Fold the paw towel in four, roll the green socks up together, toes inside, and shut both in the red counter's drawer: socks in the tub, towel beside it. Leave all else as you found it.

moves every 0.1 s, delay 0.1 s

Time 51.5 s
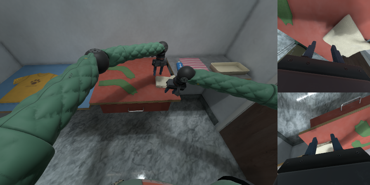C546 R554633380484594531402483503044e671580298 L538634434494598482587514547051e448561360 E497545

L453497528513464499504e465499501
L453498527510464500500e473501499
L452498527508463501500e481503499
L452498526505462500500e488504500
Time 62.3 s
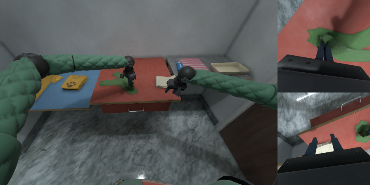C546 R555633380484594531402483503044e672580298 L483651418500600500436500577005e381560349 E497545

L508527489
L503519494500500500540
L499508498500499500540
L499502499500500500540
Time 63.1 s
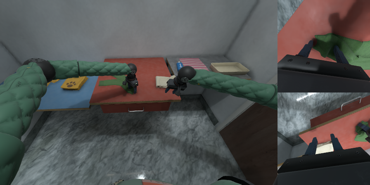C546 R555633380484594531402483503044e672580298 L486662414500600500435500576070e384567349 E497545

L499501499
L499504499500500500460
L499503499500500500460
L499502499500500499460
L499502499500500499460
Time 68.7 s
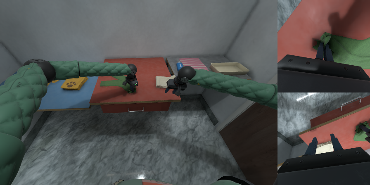C546 R555633380484594531402483503044e671580298 L486663415500600501435499576005e384568350 E497545

Re500484507
Re500483507
Re499484507
Re499484507
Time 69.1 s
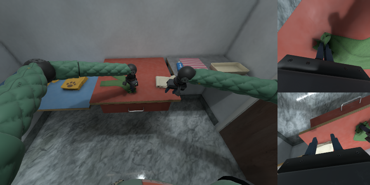C546 R555633380484594531402483503044e672573300 L486663415500600501435499576005e384568350 E497545

Re497485508
Re497485508
hold
hold
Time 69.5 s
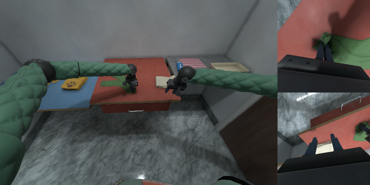C546 R555633380484594531402482503044e672566302 L486663415500600501435499576005e384568349 E497545

hold
R498498500501500500505 L499500498
R492494509504497502500 L499493499499502500500
R484488520508494505500 L500483501500505499500
R474479533513489507500 L500466505500509499500e503486503
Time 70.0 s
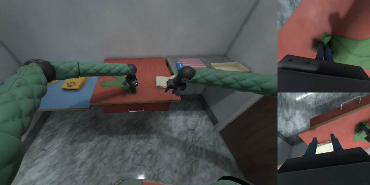C546 R554633382483593533402482501046e672565302 L486662414500600500436500577005e384567349 E497545

R466472540517486509500e488502517 L500453507500512500500e505478505
R462465544521484509500e486501519 L501443508500514500500e506475506
R463463541522484509500 L502445507500515500500e506478504
R463460539522483509500 L500445509500516500500e507477504
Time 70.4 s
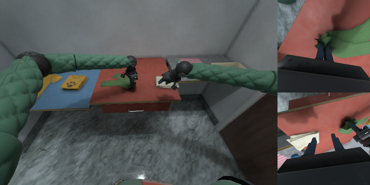C546 R542623397466581548406473478049e669565307 L487646417500600500449500586005e383558350 E497545

R462456537523482508500 L498444512500516500500
R463452532524482507500 L494447515500517500500
R462449529526481507500 L491448517500518500500
R463446524527480506500 L489448519500518500500e510482504
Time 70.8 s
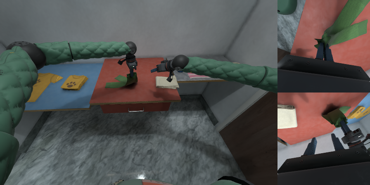C546 R527607413445560559418476448049e664566313 L486625422500600500470500595005e383548350 E497545

R465446519526480505500 L490449519500519500500e513480505
R472454512522484504500 L491449520500520500500e515480505
R479464507517488504500e488483515 L493449519500521500500
R489481501510493502500e492487510 L497452516501523500500
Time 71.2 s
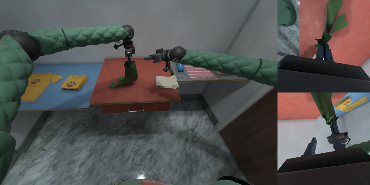C546 R514586422426535558437494423049e660561319 L483603431500600500497500600005e384538349 E497545

R495491499e494493507 L503454513501525500500
Re496498505 L511462507500528500500
L519465504500530500500
L519476501501526500500
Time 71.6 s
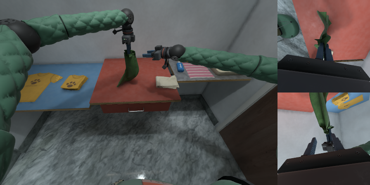C546 R512582423422529556442500419049e659559320 L484586437500600500532500595005e389530351 E497545

L515482499501520500500
L507490498500511500500
L502495498500504500500
hold
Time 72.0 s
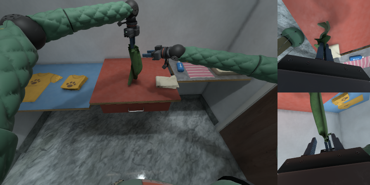C546 R512582423422529556441500419049e658559320 L491578437500600500558500582005e394528352 E497545

hold
hold
hold
R498499497
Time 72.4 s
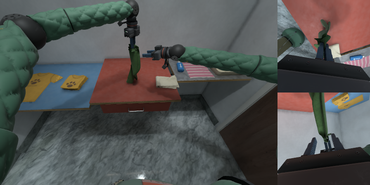C546 R512582423422529556441500419049e659559320 L491578437500600500558500581005e395528352 E497545

L500499499
R497499497
hold
hold
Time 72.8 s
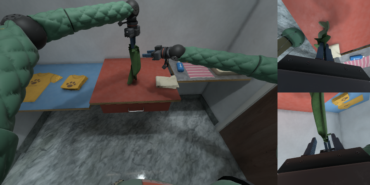C546 R511582422422529556441500419049e659559320 L491578437500600500558500581005e395528352 E497545

hold
hold
hold
hold
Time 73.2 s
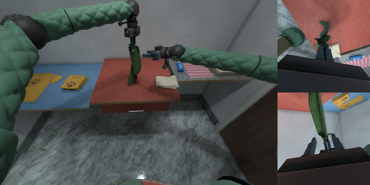C546 R511582422422529556441500419049e659559320 L491578437500600500558500581005e395528352 E497545

hold
hold
hold
hold
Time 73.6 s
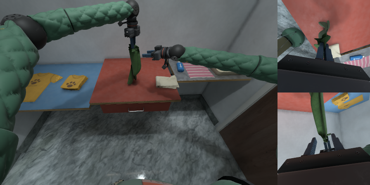C546 R511582422422529556441500419049e659559320 L491578437500600500558500581005e395528352 E497545

hold
hold
hold
hold
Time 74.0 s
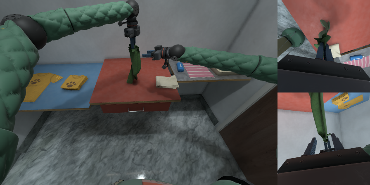C546 R511582422422529556441500419049e659559320 L491578437500600500558500581005e395528352 E497545

hold
hold
hold
hold
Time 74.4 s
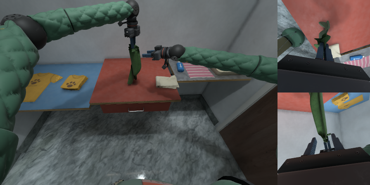C546 R511582422422529556441500419049e659559320 L491578437500600500558500581005e395528352 E497545

hold
hold
hold
hold
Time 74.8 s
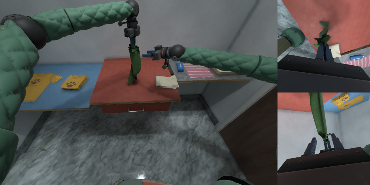C546 R511582422422529556441500419049e659559320 L491578437500600500558500581005e395528352 E497545

hold
hold
hold
hold
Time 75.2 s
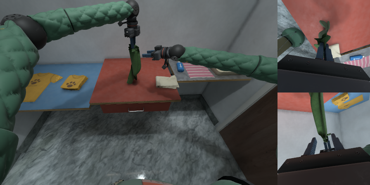C546 R511582422422529556441500419049e659559320 L491578437500600500558500581005e395528352 E497545

hold
hold
hold
hold
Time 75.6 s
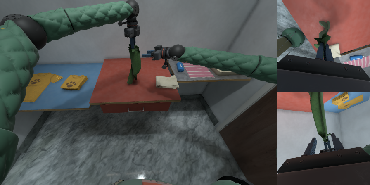C546 R511582422422529556441500419049e659559320 L491578437500600500558500581005e395528352 E497545

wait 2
L505497493
L511497487
L519496481
L523495478e514500504
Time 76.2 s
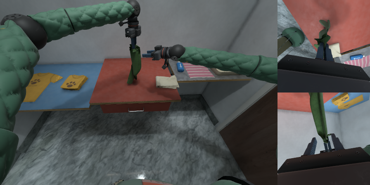C546 R511582422422529556441500419049e659559320 L493578435500600500558500581005e396528352 E497545

L526495475e516500505
L525495476e518500506
L522496479
L516496485
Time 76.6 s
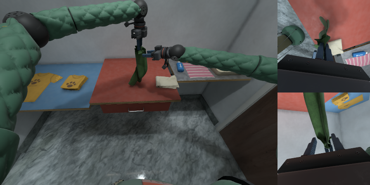C546 R511582422422529556441500419049e659559320 L503577426500600500558500581005e398526353 E497545

L508498491
hold
hold
R498499497500500500460
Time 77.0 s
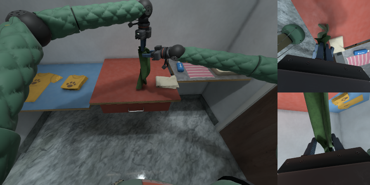C546 R511582422422529556441500419050e658559320 L508576422500600500558500581005e400526353 E497545

R498499497500500500460
R499499498500500500460 L499498498
R498499498500500500460
R498499498500500500476
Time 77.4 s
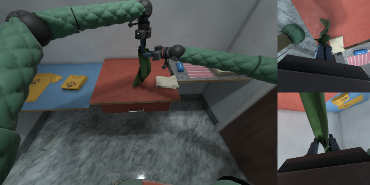C546 R511582422422529556441499419024e659559320 L508576422500600500558500581005e400526353 E497545

hold
hold
hold
hold
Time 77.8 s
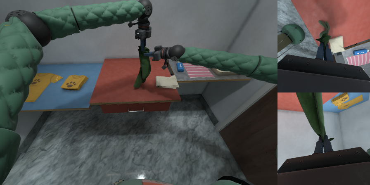C546 R511582422422529556442499419005e658559320 L508576422500600500558500581005e400526353 E497545

hold
hold
hold
hold
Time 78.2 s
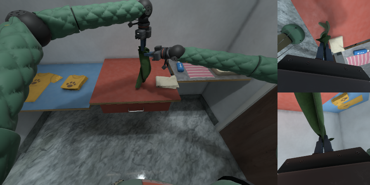C546 R511582422422529556442499419005e658559320 L508576422500600500558499581005e400526353 E497545

hold
hold
hold
hold
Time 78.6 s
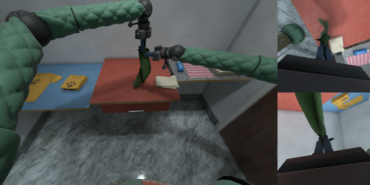C546 R511582422422529556442499419005e658559320 L508576422500600500558499581005e400526353 E497545

hold
hold
hold
hold
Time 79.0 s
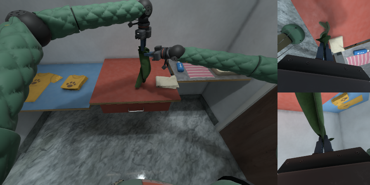C546 R511582422422529556442499419005e658559320 L508576422500600500558499581005e400526353 E497545

hold
hold
hold
hold
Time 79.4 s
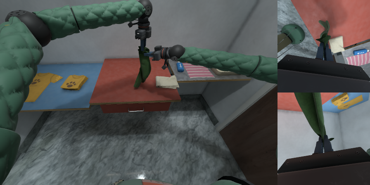C546 R511582422422529556442499419005e658559320 L508576422500600500558499581005e400526353 E497545

hold
hold
hold
hold
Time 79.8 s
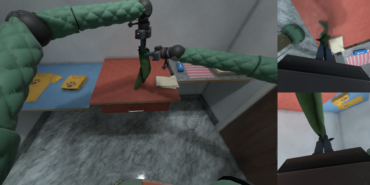C546 R511582422422529556442499419005e658559320 L508576422500600500558499581005e400526353 E497545

hold
hold
hold
hold
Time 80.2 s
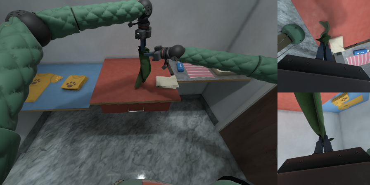C546 R511582422422529556442499419005e658559320 L508576422500600500558499581005e400526353 E497545

hold
hold
hold
hold
hold
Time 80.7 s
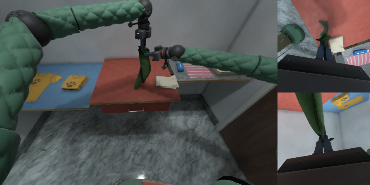C546 R511582422422529556442499419005e658559320 L508576422500600500558499581005e400526353 E497545

hold
hold
hold
hold
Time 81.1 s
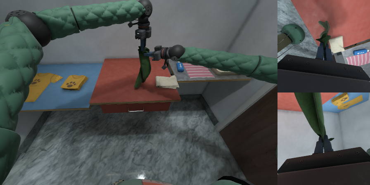C546 R511582422422529556442499419005e658559320 L508576422500600500558499581005e400526353 E497545

hold
hold
hold
hold
hold
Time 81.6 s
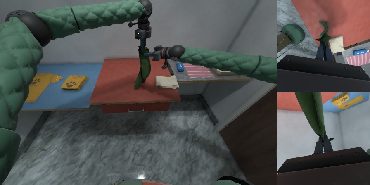C546 R511582422422529556442499419005e658559320 L508576422500600500558499581005e400526353 E497545

hold
hold
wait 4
L499499498500501500530
hold
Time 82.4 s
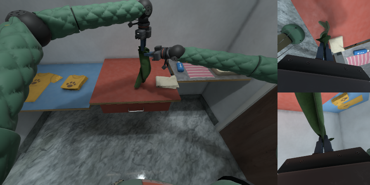C546 R511582422422529556442499419005e658559320 L508576422500600500558499581005e400526353 E497545

hold
hold
hold
hold
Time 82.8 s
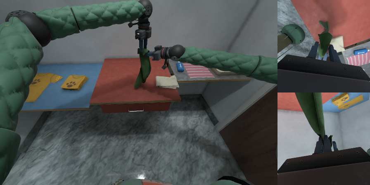C546 R511582422422529556441499419005e658559320 L508576422500600500559500581035e400526353 E497545

L497495499
L494490501
L489480505
L482471508
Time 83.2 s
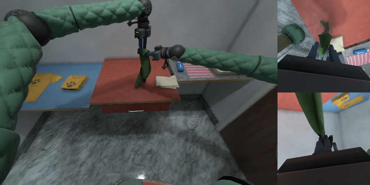C546 R511582422422529556441499419005e658559320 L507574423500600500559500581035e400525353 E497545

L473468508e497489497
L464472505
R497500496495501503500 L457477502
R496502494485503509500 L454484499
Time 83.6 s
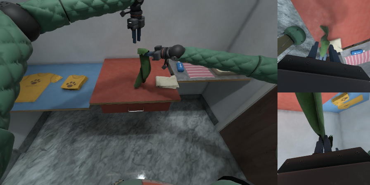C546 R511582422422529556441499419005e658559320 L495563426500600500559500581035e394520350 E497545

R494506491473505516500 L460488499e482500493
R492508488461508522500 L472492499
R492509485452510527500e496506504 L483495500500499501540
R492507484450510528500e494509505 L490498502501499501540
